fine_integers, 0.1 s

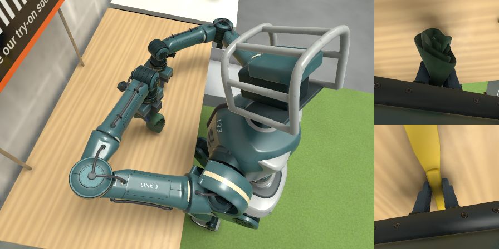R 455 -144 164, 0 1 -100, -100 -4 0, 22. L 363 66 275, -1 1 -100, -6 -100 -1, 21. Base. Camera 105 405 1002, 15 -46 -88, -88 -47 9
45459,-14371,16416,-22626,21647,123,2156,36257,6590,27543,-31329,909,94,2060,0,0,0

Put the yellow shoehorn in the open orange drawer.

45526,-14386,16369,-22602,21632,117,33,36258,6641,27546,-31319,844,103,1086,-19,-5,1
